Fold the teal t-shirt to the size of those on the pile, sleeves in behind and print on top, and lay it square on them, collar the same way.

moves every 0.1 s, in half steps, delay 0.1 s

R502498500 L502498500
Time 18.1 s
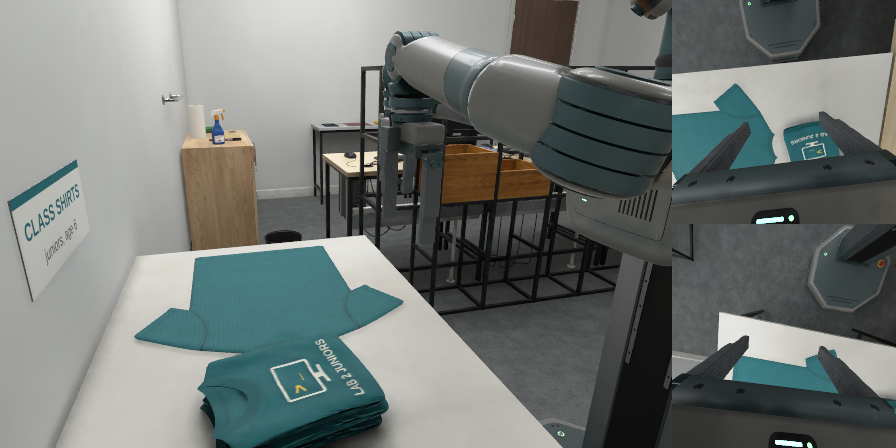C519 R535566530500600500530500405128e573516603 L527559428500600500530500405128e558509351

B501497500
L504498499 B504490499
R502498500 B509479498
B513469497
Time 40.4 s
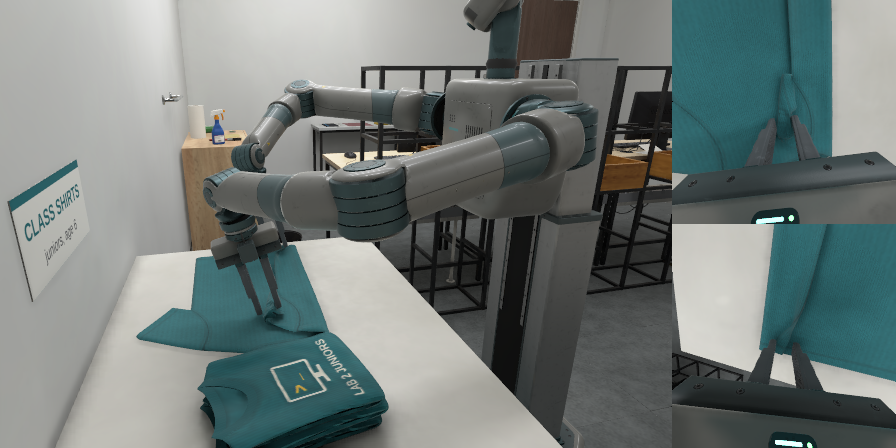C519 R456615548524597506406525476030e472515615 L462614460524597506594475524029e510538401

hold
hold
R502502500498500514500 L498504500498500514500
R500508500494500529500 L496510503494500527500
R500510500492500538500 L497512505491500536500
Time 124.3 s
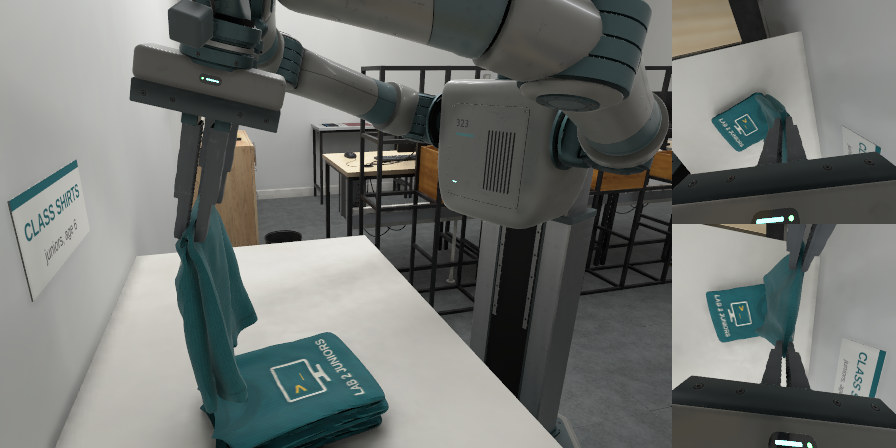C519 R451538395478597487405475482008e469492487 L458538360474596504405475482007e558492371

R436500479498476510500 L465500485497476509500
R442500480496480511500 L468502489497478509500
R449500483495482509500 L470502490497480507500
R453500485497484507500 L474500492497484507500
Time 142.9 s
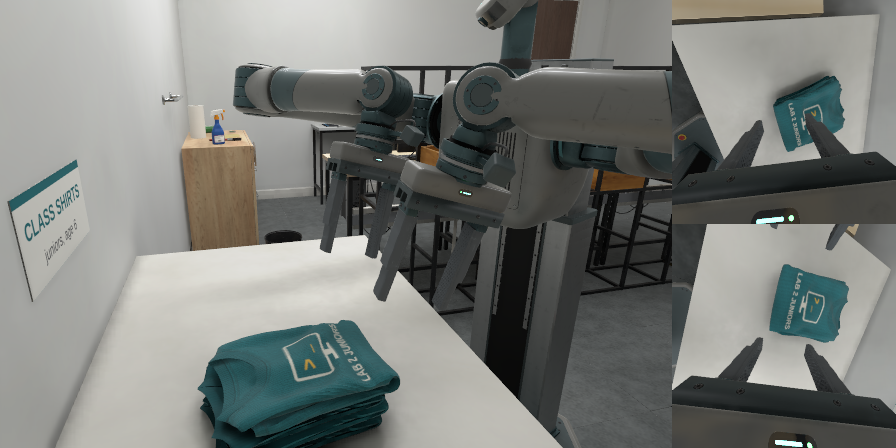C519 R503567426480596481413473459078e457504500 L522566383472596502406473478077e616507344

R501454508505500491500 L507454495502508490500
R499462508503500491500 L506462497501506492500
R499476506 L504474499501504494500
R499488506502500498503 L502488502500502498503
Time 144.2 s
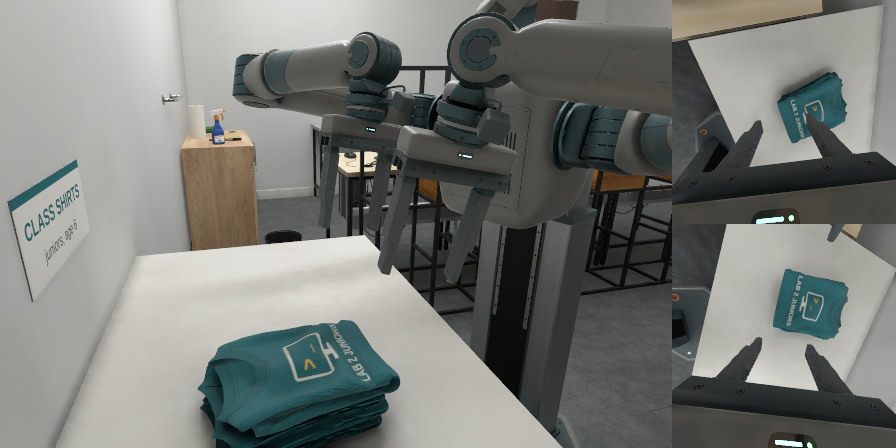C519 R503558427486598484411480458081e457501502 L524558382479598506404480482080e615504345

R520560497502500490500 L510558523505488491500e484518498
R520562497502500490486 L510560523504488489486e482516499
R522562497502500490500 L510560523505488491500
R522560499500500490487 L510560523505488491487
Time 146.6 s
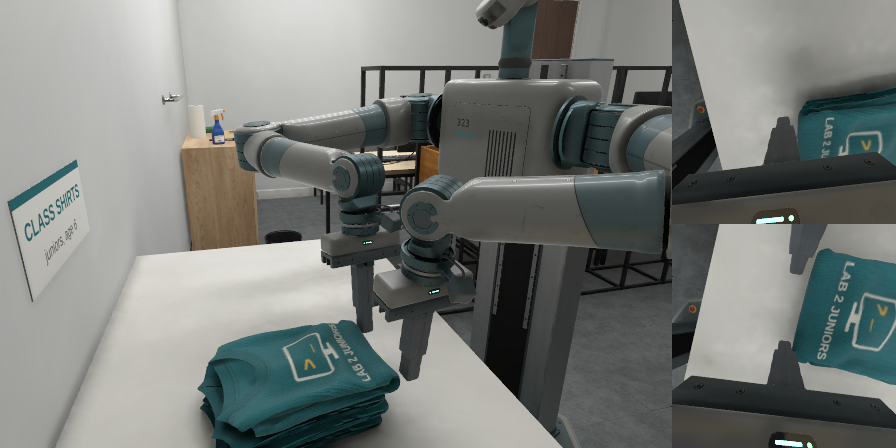C519 R509604422505599488409500458000e456535499 L524603391495599512409500458000e602523345

R481498493 L481498493
R481498495e498494502 L483498494
R483498494 L483496494
R483498494 L485496496
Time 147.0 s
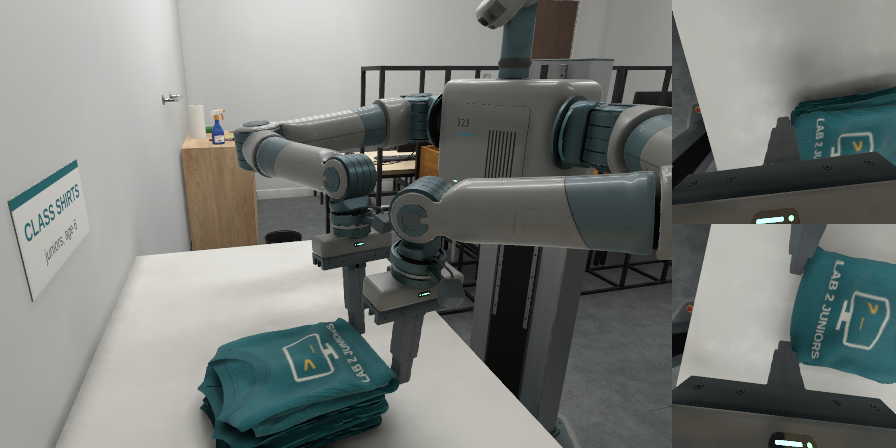C519 R506604420505599488409500458000e456534499 L520604389495599512409500458000e599523345

R485498496 L485498496
R490498498 L488498498
R494498499
hold
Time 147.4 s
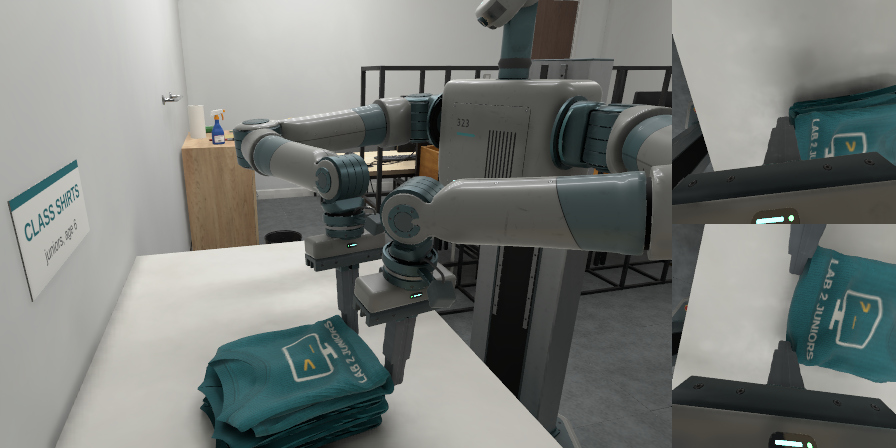C519 R503604419505599488409500458000e456534500 L518603388495599512409500458000e598524346

L500498500
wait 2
R498498500 L498498502
R496498501 L496498501
R492496499 L494496501
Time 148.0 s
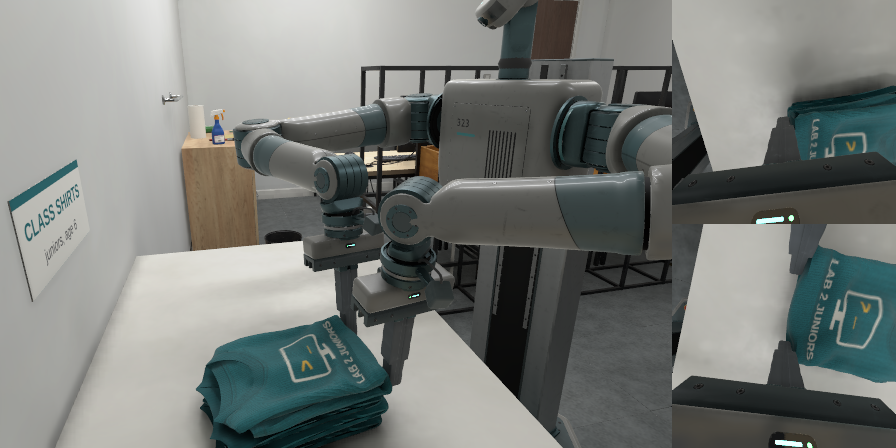C519 R503604419505599488409500458000e456533500 L517603388495599512409500458000e598524346

R492496499 L494496499
R491496497 L494496499
R494496499 L496496499
L496496501
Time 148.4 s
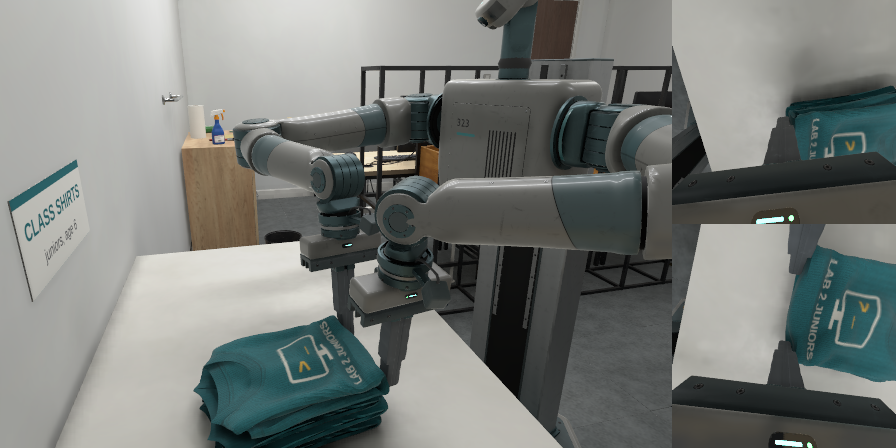C519 R501603418505599488409500458000e456533500 L516603387495599512409500458000e597523346

hold
R498498502
hold
hold
hold
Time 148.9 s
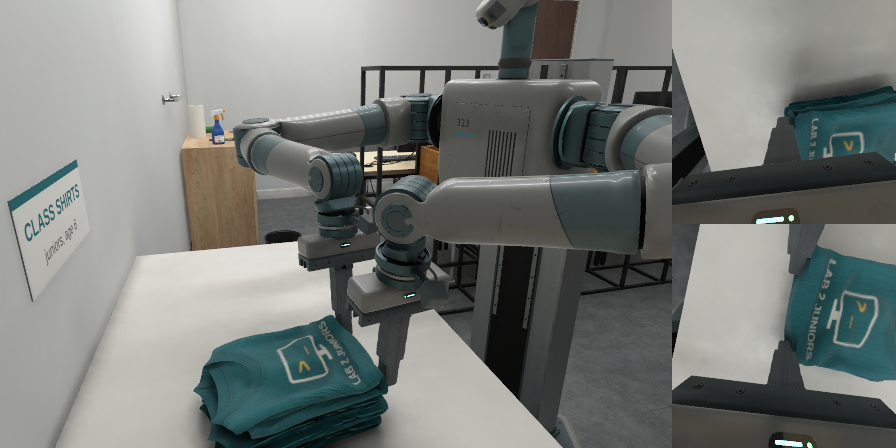C519 R501603418505599488409500458000e456533500 L516603387495599512409500458000e597523346

R509496507 L511496506
R520494511 L520492511
R531490516 L529490516
R537488519 L533488517
R535488519 L533488517
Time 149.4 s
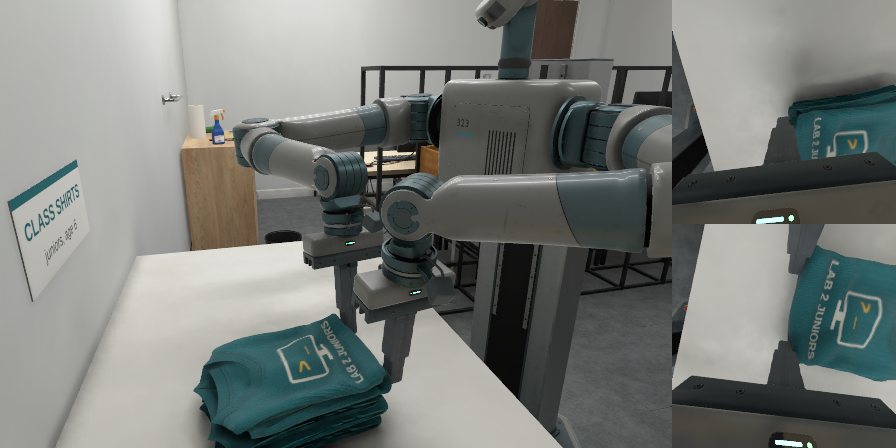C519 R504602420505599488409500458000e456533499 L519602389494599512409500458000e600523345

R529488516500500500510 L530486514500500500510e514490498
R518478511500500502507 L519478505500504500507
R505464507 L511466494498506502507
R497450507501500504503 L504452485496510503500
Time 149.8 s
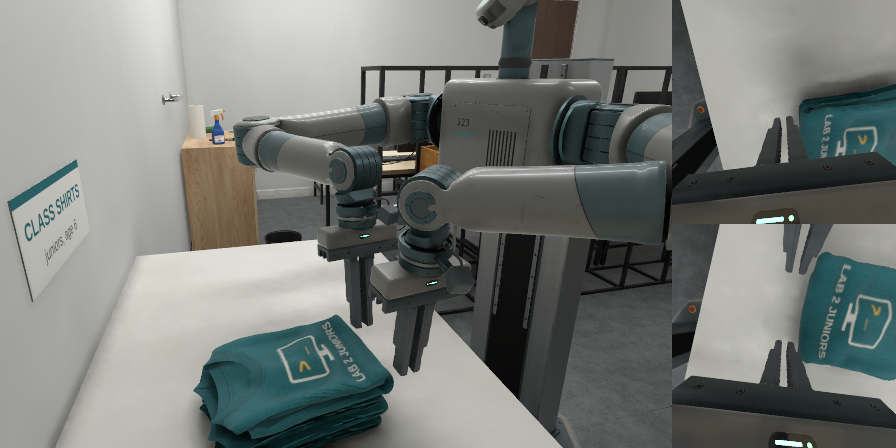C519 R509599422504599488409499458004e456530499 L524599390494599512409500459004e603520344

R493442507501500504516 L503440481497512505512
R491434507499500506500 L503432477497514505500
R489430506499500506508 L502428475497516505508
R489426506499500508500 L504426475495516505500
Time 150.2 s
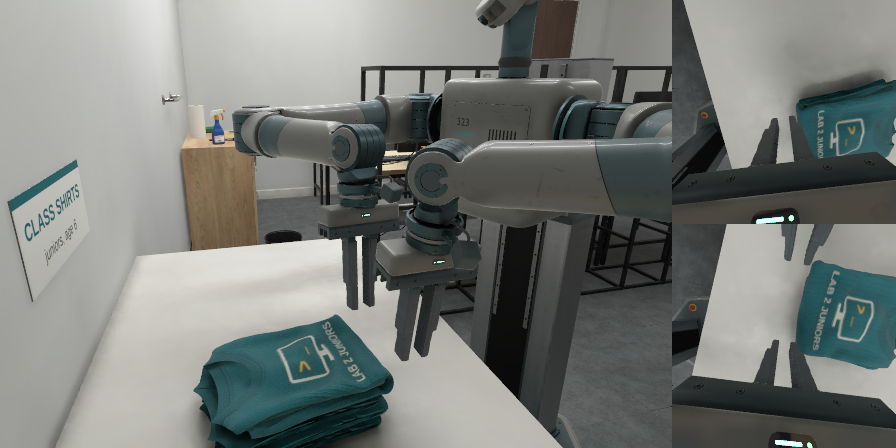C519 R507589422502599488409496458028e456522499 L524589386492599510406496466028e607515344

R489426508501500508507 L502426475495516505507
R491428507 L505428477495516505500e518466501
R491434507501500506505 L503432477497514505505
R493442505499500506500 L503440481497512505500
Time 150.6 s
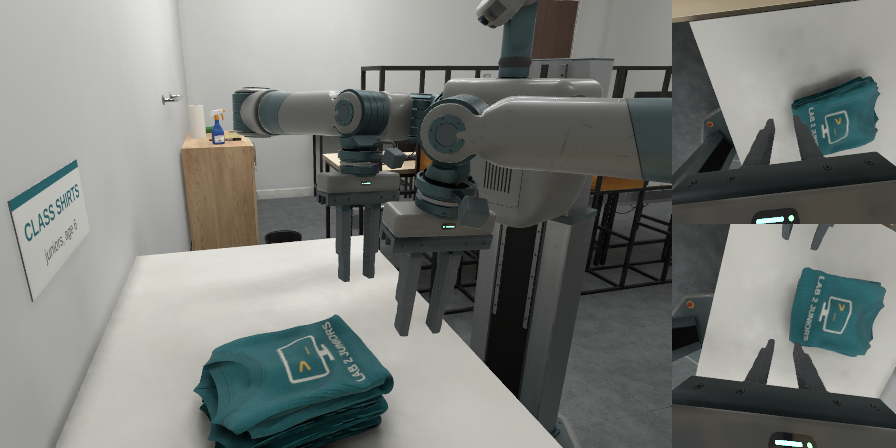C519 R505576423497599488410493458040e456514499 L525576381490599508403492476040e611510344

R493450505 L502452486496510503500
R497470505 L501470492
hold
R498496502 L500494502
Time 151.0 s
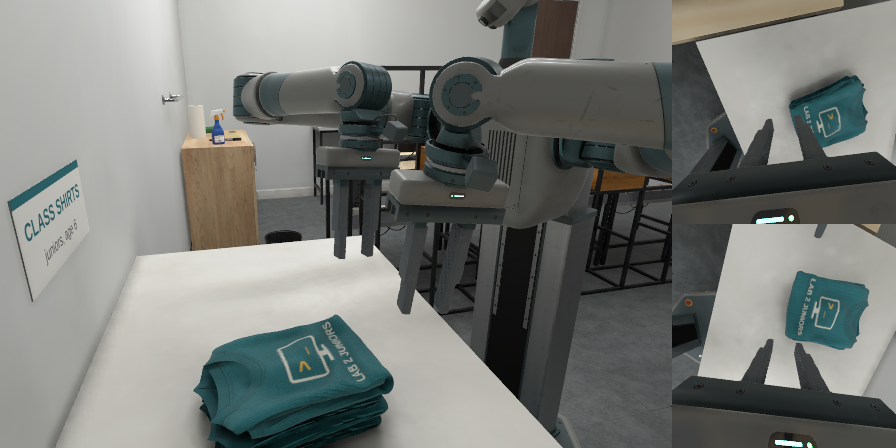C519 R504569424495599487410490458040e457509499 L525568379489599507402490481040e612507344

L500496502
hold
R500500500 L500498502500500502503
R489506483502500500500 L502496502
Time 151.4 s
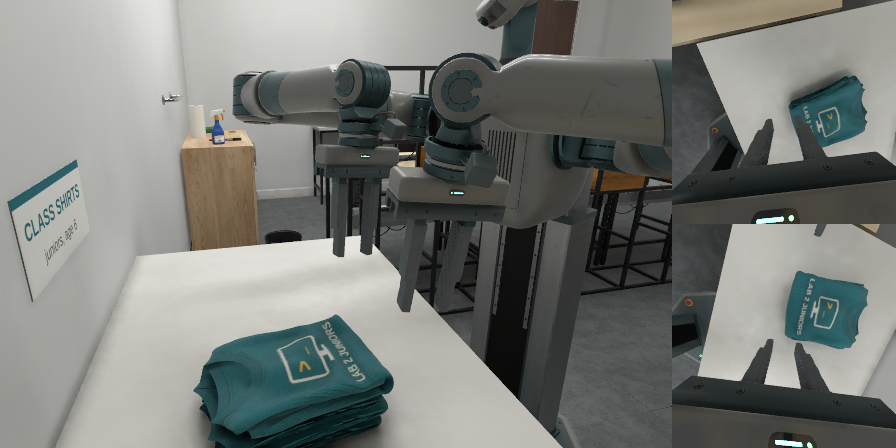C519 R504568424495599488410490458040e457509499 L525568378489599507402490481042e612507344

R478516465504500499500 L504494499500500500503
R472524452506500497500 L504490497
R470528448506500497497 L504488497500500500504
R468530448506500497500 L506488497
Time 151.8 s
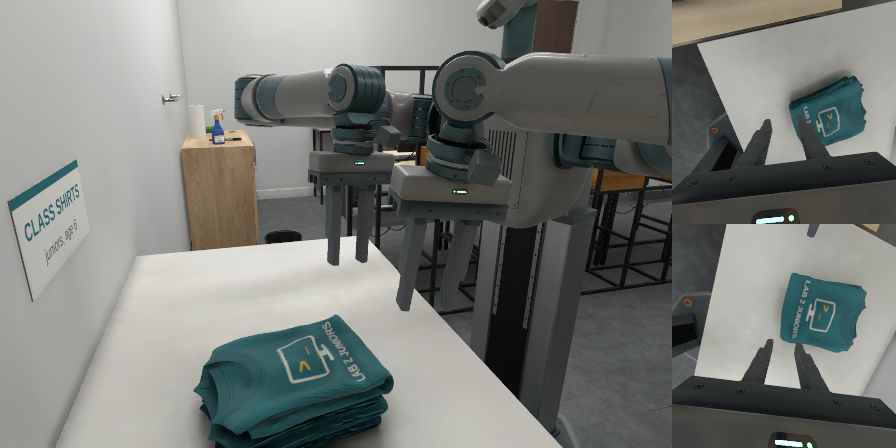C519 R500572417496599491410493458040e459512494 L526567378489599507402490481050e613507344

R468530448506500499500 L508486497498500500505
R470534448506500499500 L508486497
R470538448506500499500 L508484497500500500505
R470544448504500497500 L507486495
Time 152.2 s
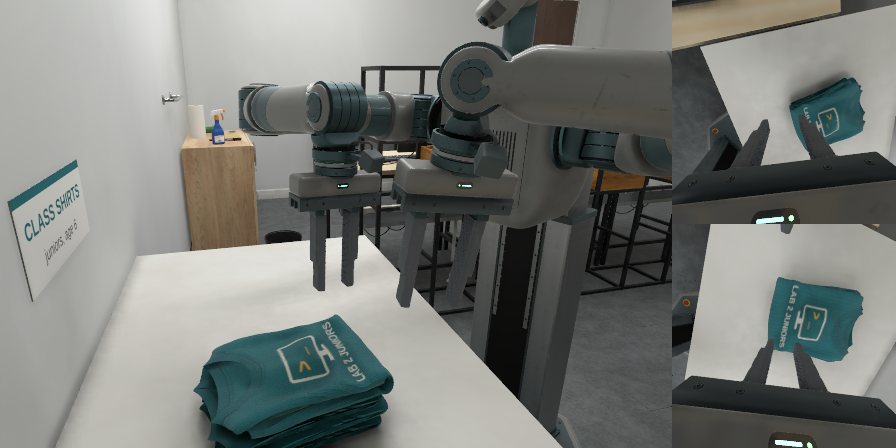C519 R495578407498600495410496457037e463516487 L527565377488599507402490481060e615506344

R468546448504500497500 L507484495500500500505
R468548448504500497500 L507484495
R470546450504500499500 L507484495500500500505
R481542466 L509484495
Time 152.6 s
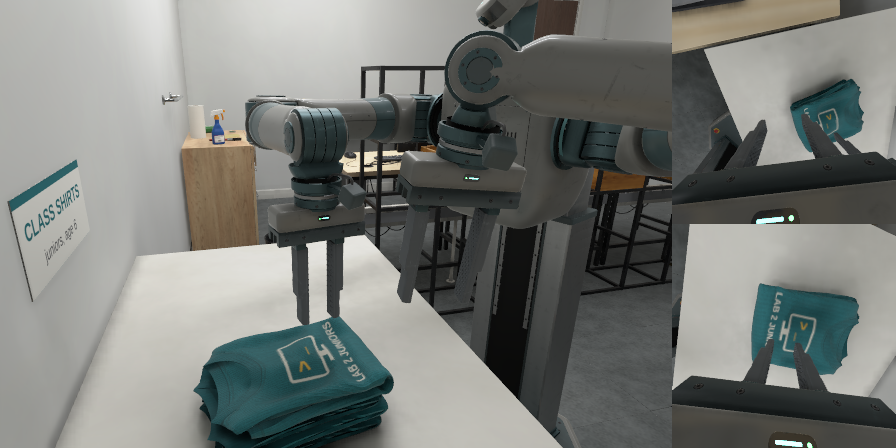C519 R489586397500600499410500457037e468522479 L528563375488599507402490481070e616505344

R492534485 L509484495500500500504
R498528498 L508484497
R499526504 L506486497500500500504
R501526504500502500500 L506488497
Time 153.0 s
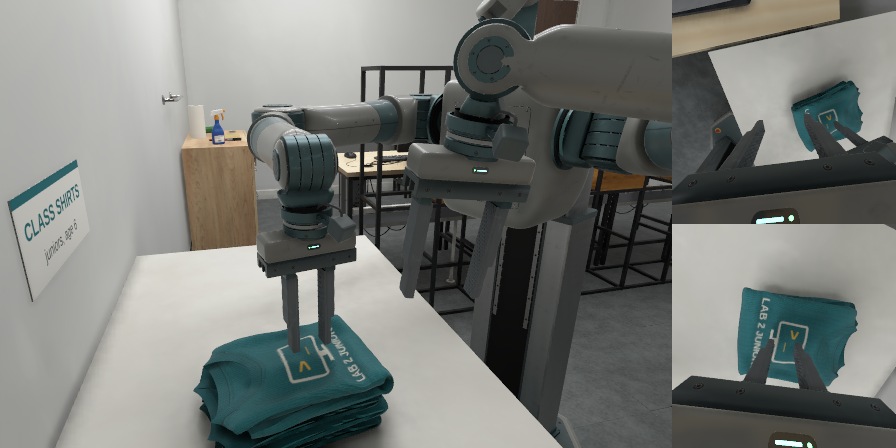C519 R487593394500600500410500457037e470525477 L529560374488599507402490481078e618505344

R500526502 L506488497
R500526502500500500500 L506488497
R500524502 L506490499
R501516504
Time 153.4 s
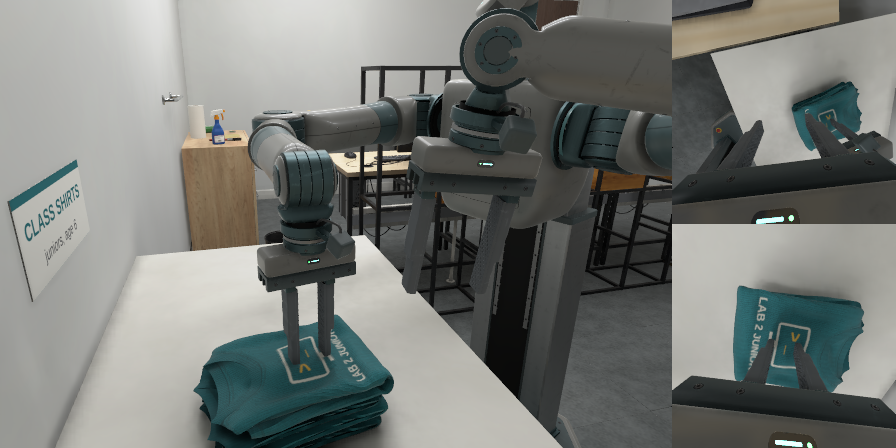C519 R487598394500600500409500458037e470528477 L530559373488599508402490481078e619504344

L502496502498500500503
hold
hold
hold
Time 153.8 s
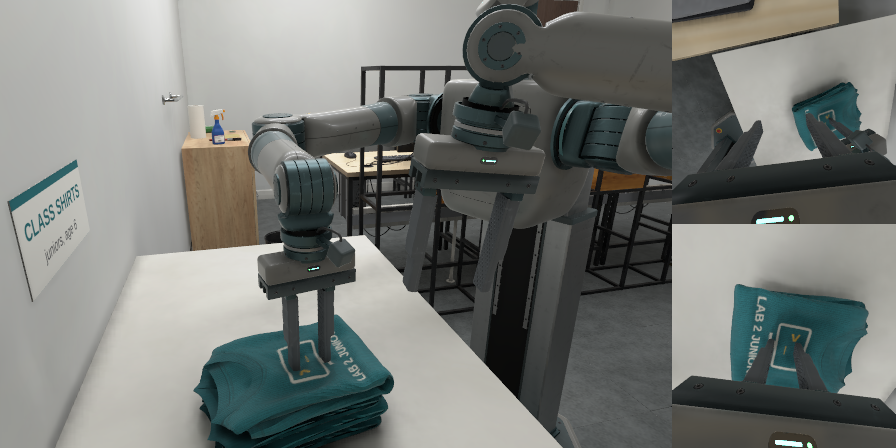C519 R487600394500600500410500457037e470529477 L531558373488599507402490481081e619504344

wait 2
R500502502
R500504502
R500506502
R500506502
hold
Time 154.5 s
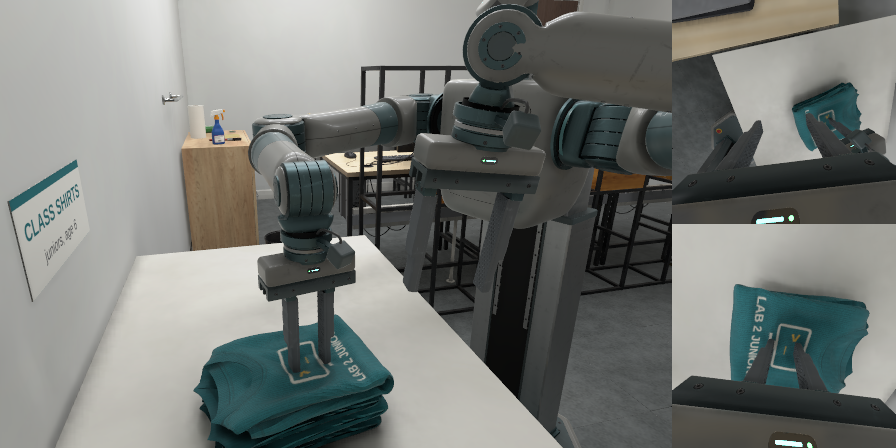C519 R487601394500600500410500457037e470529477 L531558373488599507402490481081e619504344

hold
hold
R501486504
R503468506
R503454508
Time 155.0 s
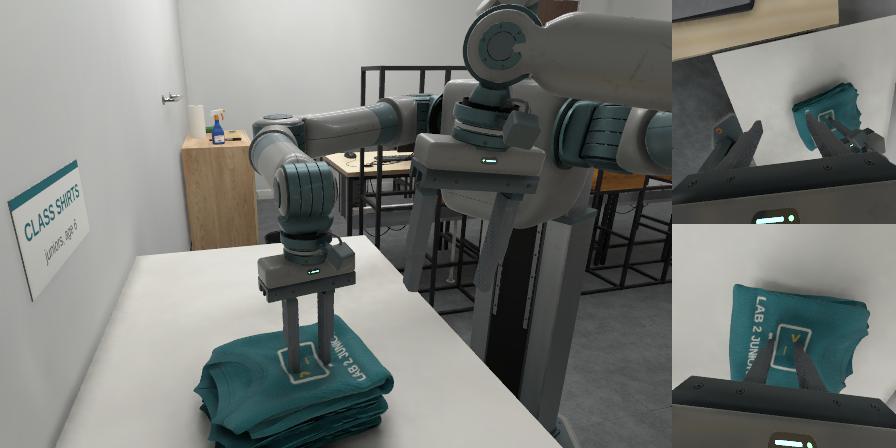C519 R487600394500600500410500457037e470528477 L531558373488599507402490481081e619504344

R503450508
R501450508 L501496504
R503450510500500500503
R507456519498500500500
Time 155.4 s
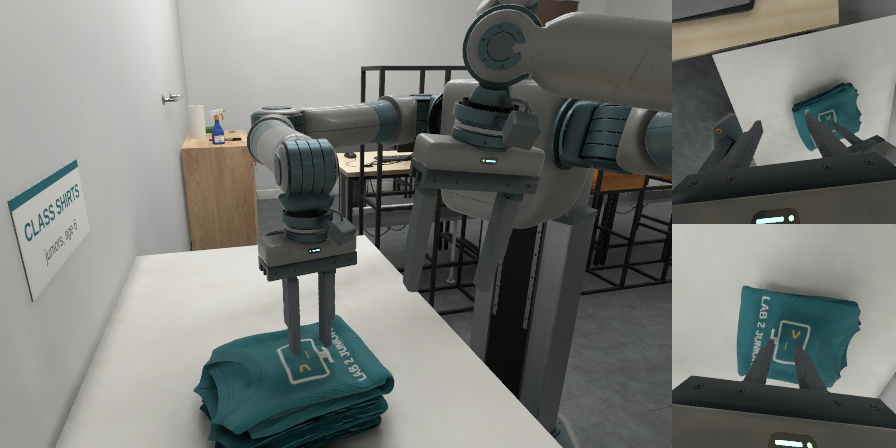C519 R488591394500600500410500457037e469523478 L531558373488599507402490481081e619504344

R515460530496500503507
R516458542494500503500
R522454551495500505508
R525448559495500505500
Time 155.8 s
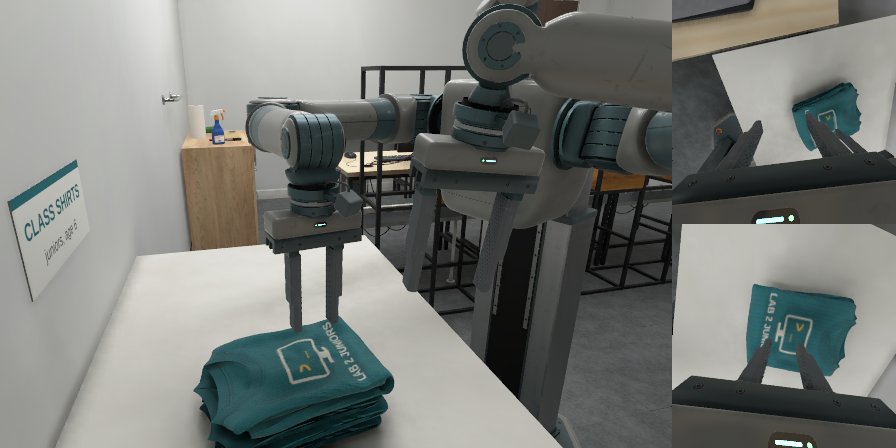C519 R490584400498600497410497457055e465519484 L531558373488599507402490481081e619504344

R528444563495500505508
R528442565492500503500e473460551
R528442567492500503507e477460548
R529440568493500505500
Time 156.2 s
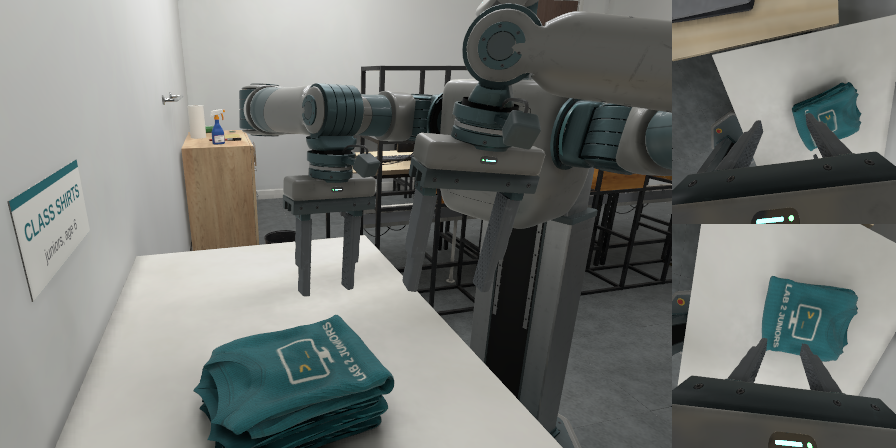C519 R495573412494600492410491458070e460511493 L531558373488599507402490481081e619504344

R528442567495500505506
R528446563495500505500
R525448557494498503505
R522456549494500503500
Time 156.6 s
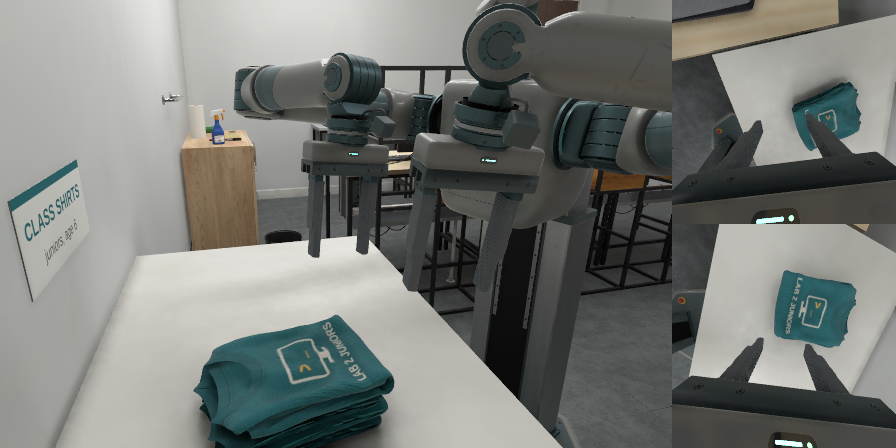C519 R499564422491599488410487458081e457505500 L531558373488599507402490481081e619504344

R518462542496500503500
R512476528
hold
hold
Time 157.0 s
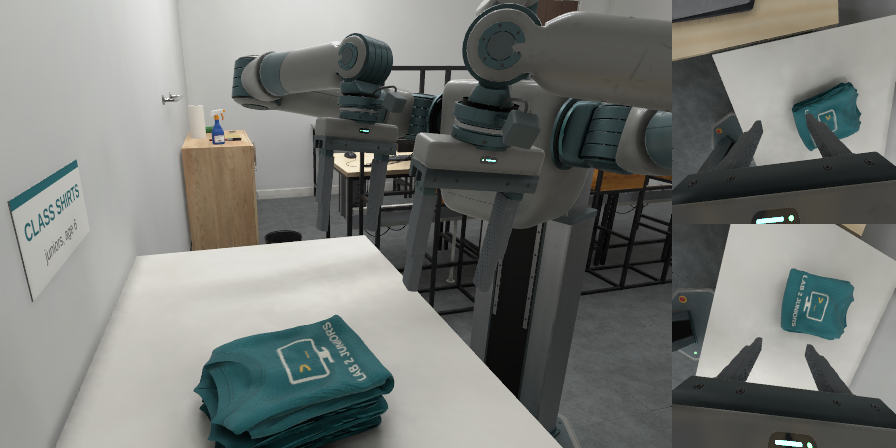C519 R502558428490598485410485458081e456501504 L531558373488599507402490481081e619504344

hold
hold
hold
hold
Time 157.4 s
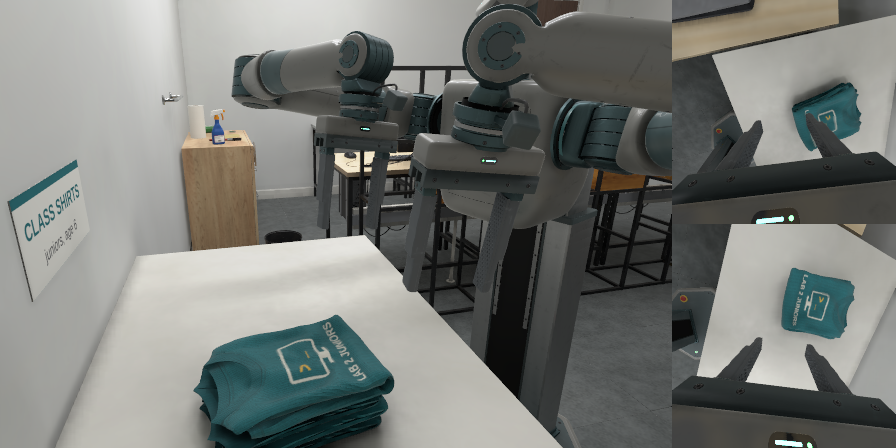C519 R502558428490598486410485458081e456501504 L531558373488599507402490481081e619504344

hold
hold
hold
hold
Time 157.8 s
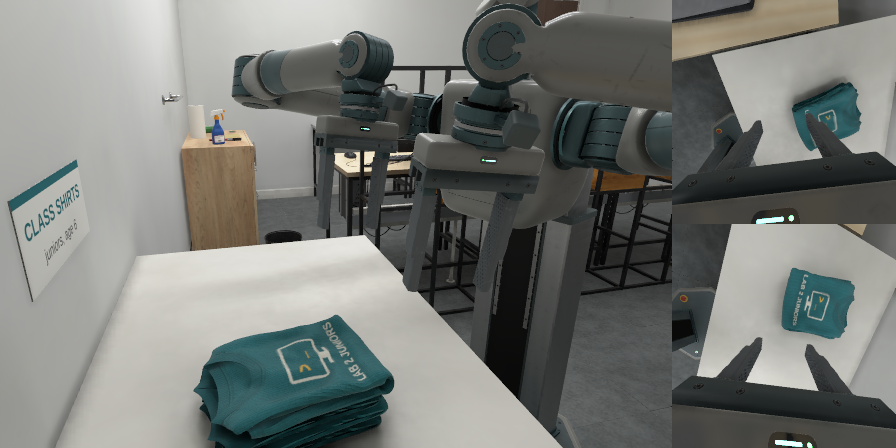C519 R502558428490598486410485458081e456501503 L531558373488599507402490481081e619504344

hold
hold
hold
hold
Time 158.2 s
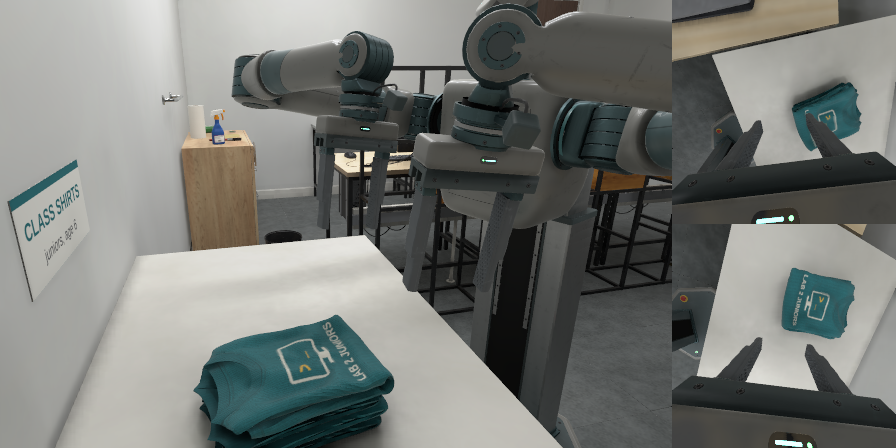C519 R502558428490598486410485458081e456501503 L531558373488599507402490481081e619504344

done
